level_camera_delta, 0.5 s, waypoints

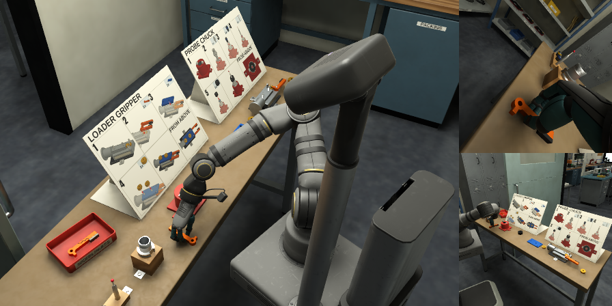R -123 1036 789, 0 100 0, -60 0 -80, 8, tips 13 27 104, 17 48 105, 4 49 105. Base. Camera 1048, 0 67 74, 100 -1 0

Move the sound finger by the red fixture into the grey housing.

R501476500500501500492t502513496i500491496m500496498 B500500500
